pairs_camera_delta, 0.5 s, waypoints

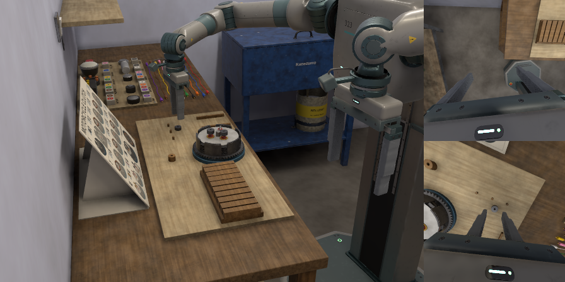R -124 -100 1655, 2 89 46, -44 -41 80, 44. L 284 58 896, 2 89 46, -41 -42 81, 128. Base. Camera 1552, -2 -89 -46

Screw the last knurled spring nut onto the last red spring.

R: position x=-1 y=+43 z=+22 rotation rx=-0.3 ry=-1.0 rz=+0.0 | L: position x=+0 y=+0 z=+0 | base forward=+0 left=+0 turn_left=+0.0
